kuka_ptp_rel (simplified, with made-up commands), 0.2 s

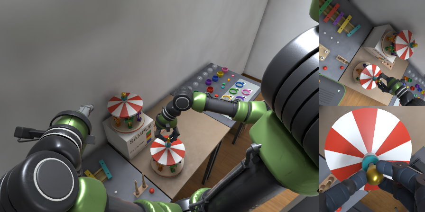R joints -30 3 94 15 -64 157, 457 27 202, -7 -4 -100, -62 -78 8, 9, tips 0 -13 144, 12 13 146, -12 14 147. L joints 51 12 135 86 -107 130, 438 369 561, 52 -27 -81, 44 -73 52, 126, tips 0 75 145, 12 -74 147, -12 -74 147. Torso joints 808. Base. Camera 123 457 934, 48 -53 -70, -75 -67 0

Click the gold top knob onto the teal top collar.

R: PTP_REL {A1 -0.16, A2 0.10, A3 -0.12, A4 -0.31, A5 -0.02, A6 0.10}
R: GRIP(0.0)
